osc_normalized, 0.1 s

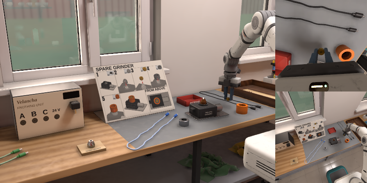R 670 -245 58, -1 0 -100, -94 -35 0, 22. Base. Camera -434 893 525, 86 -44 -27, -46 -89 -2

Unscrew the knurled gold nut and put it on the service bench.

[0.003, -0.005, -0.068, 0.000, 0.000, 0.000, 0.79, 0.000, 0.000, 0.000]
